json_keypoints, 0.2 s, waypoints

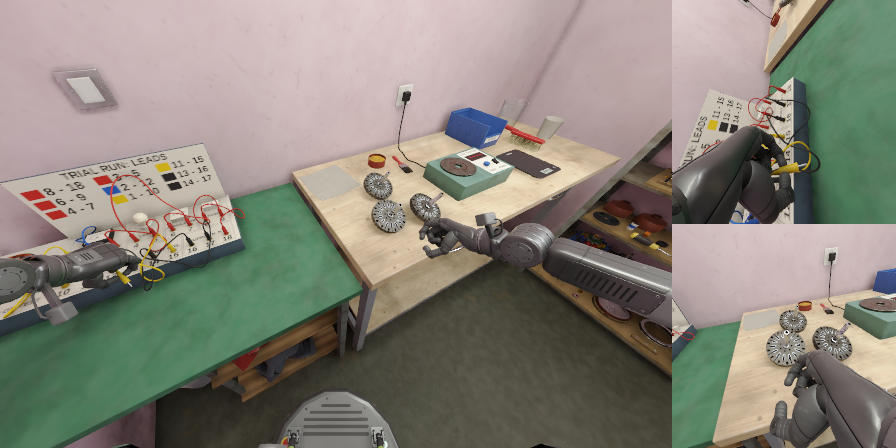R 459 -229 990, 2 67 -74, 100 -3 0, 12, tips 17 28 106, 18 66 108, 6 43 74, -10 40 66, -22 39 60. L 372 526 976, 19 33 -93, -87 49 -1, 1, tips 17 -35 106, 19 -56 108, 7 -45 63, -10 -43 56, -22 -42 51. Base. Head 0 45. Camera 73 0 1460, 70 0 -71, 0 -100 0
{"right": {"points": [456.3, -310.0, 1079.1, 443.2, -228.7, 990.4, 475.1, -229.7, 990.5], "thumb": [17.2, 27.8, 106.3], "index": [17.6, 65.9, 107.7], "middle": [6.2, 43.4, 74.2], "ring": [-10.0, 40.2, 66.2], "little": [-21.6, 39.3, 59.6]}, "left": {"points": [348.9, 487.1, 1087.4, 363.2, 531.3, 976.3, 381.1, 521.2, 976.5], "thumb": [17.0, -34.7, 106.3], "index": [19.4, -55.6, 108.2], "middle": [6.6, -45.0, 62.9], "ring": [-10.1, -42.9, 55.8], "little": [-21.9, -41.8, 51.1]}, "base": [0.0, 0.0, 0.000], "head": [-0.001, 0.784]}

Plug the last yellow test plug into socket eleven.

{"right": {"points": [455.9, -309.9, 1078.9, 442.8, -228.7, 990.1, 474.6, -229.6, 990.2], "thumb": [17.2, 27.7, 106.3], "index": [17.0, 66.2, 107.6], "middle": [5.5, 43.5, 74.4], "ring": [-9.8, 40.3, 66.7], "little": [-21.2, 39.3, 59.0]}, "left": {"points": [327.1, 529.7, 1077.4, 358.3, 592.8, 979.7, 374.8, 581.5, 979.7], "thumb": [18.2, -44.6, 101.4], "index": [20.6, -46.8, 103.1], "middle": [6.7, -44.3, 63.2], "ring": [-10.7, -42.4, 56.1], "little": [-21.2, -40.9, 51.9]}, "base": [-0.1, 0.0, 0.000], "head": [-0.002, 0.784]}
